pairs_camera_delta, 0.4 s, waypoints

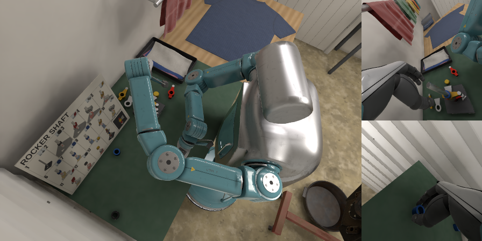R -21 192 981, -18 39 90, -55 73 -42, 23, tips 15 25 125, 22 62 126, 4 63 126. L -136 -157 868, -17 42 89, -6 90 -44, 49, tips 16 -15 125, 22 -79 126, 4 -78 126. Base. Camera 1012, 11 -43 -90

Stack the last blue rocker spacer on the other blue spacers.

R: position x=-22 y=-115 z=-45 rotation rx=-0.6 ry=+2.0 rz=+3.9 grip=-15 thumb thumb_x=+1 thumb_y=+13 thumb_z=-3 index index_x=-1 index_y=-8 index_z=-3 middle middle_x=+0 middle_y=-3 middle_z=-1 | L: position x=-68 y=+126 z=-26 rotation rx=+0.1 ry=+0.2 rz=+0.2 grip=+1 thumb thumb_x=+0 thumb_y=+0 thumb_z=+0 index index_x=+0 index_y=+0 index_z=+0 middle middle_x=+0 middle_y=+0 middle_z=+0 | base forward=+0 left=+0 turn_left=+0.0
